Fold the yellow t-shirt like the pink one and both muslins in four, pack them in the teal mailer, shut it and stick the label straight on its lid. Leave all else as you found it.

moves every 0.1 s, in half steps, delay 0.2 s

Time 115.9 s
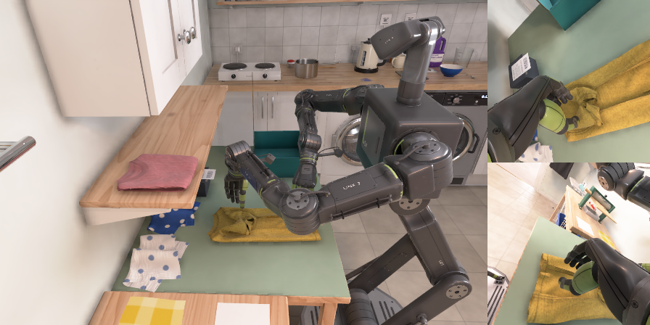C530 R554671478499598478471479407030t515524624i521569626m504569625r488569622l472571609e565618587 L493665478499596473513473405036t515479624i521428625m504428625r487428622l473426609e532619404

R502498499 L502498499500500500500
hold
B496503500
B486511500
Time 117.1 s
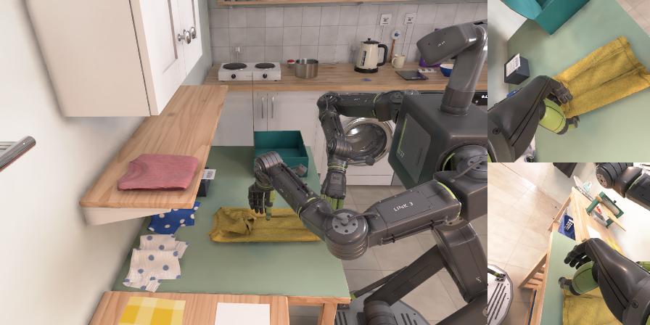C530 R574670461498598480471480406030t515524624i521569626m504569625r488569622l472571609e584617570 L514664460498597474514475404036t515479624i521428625m504428625r487428622l473426609e551620387

hold
hold
hold
hold
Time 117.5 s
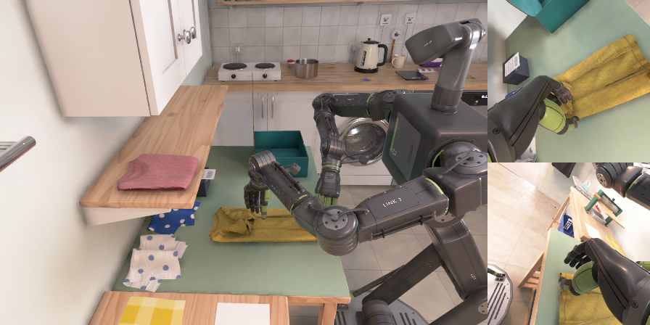C530 R571671464499598479470480407030t515524624i521569626m504569625r488569622l472571609e583617571 L511666463499596473513474404036t515479624i521428625m504428625r487428622l473426609e550619387

hold
hold
hold
R474498511502510499500t500498500i500502500m500502500r500502500l500502500 L488500495504490501500i500499500r500501500l500501500
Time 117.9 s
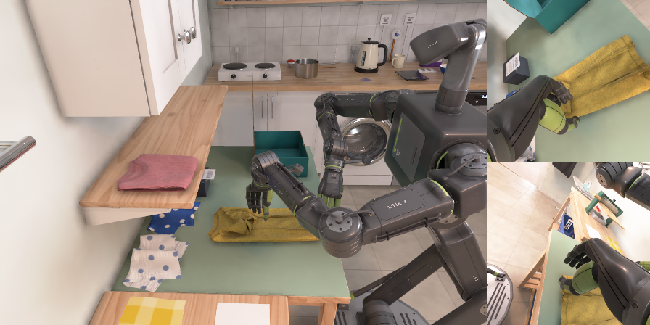C530 R572670462499598479471480407030t515524624i521569626m504569625r488569622l472571609e583617571 L512665462499597474513474404036t515479624i521428625m504428625r487428622l473426609e551619387

R446500523503522497500 L477502490511480501500t500494499i500502500m500501500
R431500529503526495500m500501500 L470504489513476503500t500499500
R431500529503526495500 L469504492513478503500t500494499m500502500
R431500529503526497500 L469504492513478503500t500502500i500499500m500499500
